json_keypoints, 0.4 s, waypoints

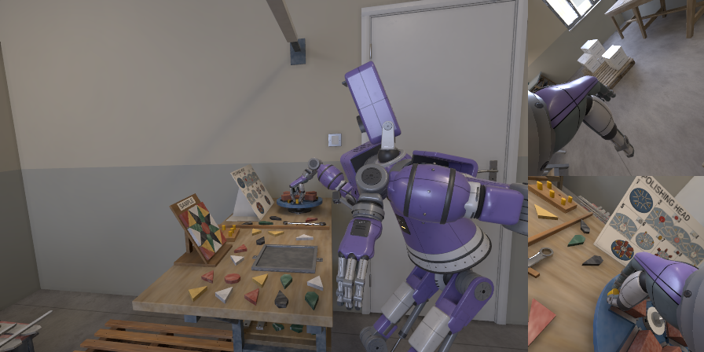R 264 -650 92, 1 0 -100, 94 -34 0, 3, tips 17 33 124, 17 57 125, 6 45 62, -10 43 56. L 415 423 158, 0 0 -100, -64 -77 0, 96, tips 15 12 123, 21 -106 124, 4 -106 125, -13 -107 122. Base. Camera 662 984 480, -13 -98 -15, -99 14 -5
{"right": {"points": [263.6, -649.9, 211.9, 253.2, -645.9, 91.8, 275.3, -653.9, 91.9], "thumb": [17.2, 32.8, 123.9], "index": [16.8, 57.5, 125.5], "middle": [6.3, 45.1, 62.5], "ring": [-10.0, 42.6, 56.1]}, "left": {"points": [415.4, 423.4, 278.1, 377.7, 378.9, 158.3, 452.4, 467.6, 157.9], "thumb": [15.1, 12.0, 123.1], "index": [21.1, -105.7, 124.2], "middle": [4.0, -106.3, 125.3], "ring": [-12.5, -106.9, 121.6]}, "base": [0.0, 0.0, 0.000]}

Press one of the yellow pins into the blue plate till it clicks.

{"right": {"points": [262.2, -649.9, 199.9, 253.1, -646.1, 79.9, 271.8, -653.0, 79.9], "thumb": [20.0, 49.7, 117.9], "index": [18.9, 40.3, 118.8], "middle": [6.3, 45.0, 63.2], "ring": [-9.9, 42.6, 56.0]}, "left": {"points": [415.3, 423.0, 278.6, 377.6, 378.5, 158.7, 452.3, 467.3, 158.4]}}
